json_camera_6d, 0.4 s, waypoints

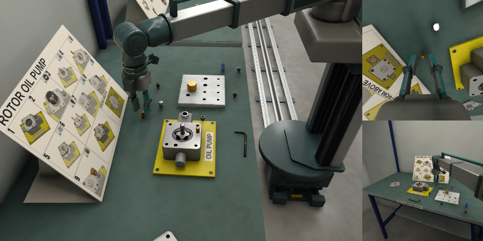R -121 -39 908, 3 74 67, 90 27 -34, 28. Base. Camera 1477, -3 -74 -67
{"arm": {"position": [-0.121, -0.039, 0.908], "rotation": [0.437, -0.615, 0.656, 0.899, 0.271, -0.345], "gripper": 0.028}, "base": [0.000, 0.000, 0.000]}

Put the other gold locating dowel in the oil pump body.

{"arm": {"position": [-0.121, -0.029, 0.917], "rotation": [0.438, -0.615, 0.656, 0.899, 0.271, -0.345], "gripper": 0.028}, "base": [0.000, 0.000, 0.000]}
